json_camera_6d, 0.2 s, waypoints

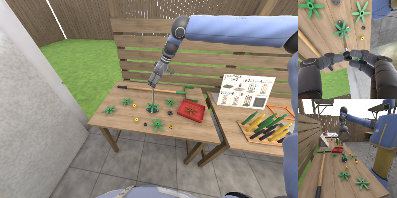R 32 -103 703, -34 68 65, -45 49 -75, 13, tips 0 -20 158, 15 16 160, -15 15 160. Base. Head 1 43. Camera 688, 0 -73 -69
{"arm": {"position": [0.032, -0.103, 0.703], "rotation": [0.826, 0.546, -0.137, -0.446, 0.487, -0.751], "gripper": 0.013, "thumb": [0.000, -0.020, 0.158], "index": [0.015, 0.016, 0.160], "middle": [-0.015, 0.015, 0.160]}, "base": [0.000, 0.000, 0.000], "head": [0.022, 0.750]}

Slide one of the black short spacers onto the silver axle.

{"arm": {"position": [0.033, -0.099, 0.707], "rotation": [0.825, 0.546, -0.147, -0.455, 0.486, -0.747], "gripper": 0.000, "thumb": [0.000, -0.014, 0.155], "index": [0.015, 0.009, 0.157], "middle": [-0.015, 0.009, 0.157]}, "base": [0.000, 0.000, 0.000], "head": [0.020, 0.751]}
